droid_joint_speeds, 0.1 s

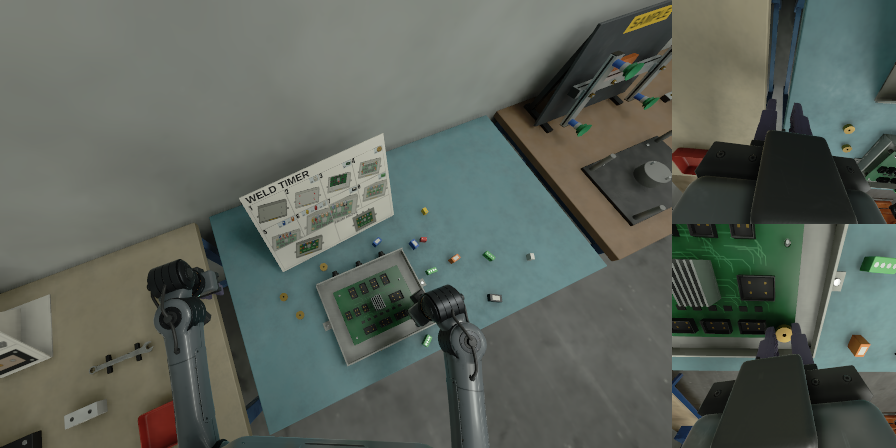R joints -26 -2 4 117 -26 -90 -16, 275 -231 895, 0 0 -100, 61 -80 0, 22. L joints -18 -6 19 118 4 -99 -2, 301 349 936, 0 0 -100, 38 -93 0, 22. Torso joints 606. Base. Camera 216 2 1714, 36 1 -93, 3 -100 0

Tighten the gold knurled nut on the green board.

[-0.03, 0.14, -0.26, 0.02, 0.85, 0.00, 1.40, 0.86, 0.00, 0.00, 0.00, 0.00, 0.00, 0.00, 0.00, 0.76, 0.000, 0.000, 0.000, 0.00]
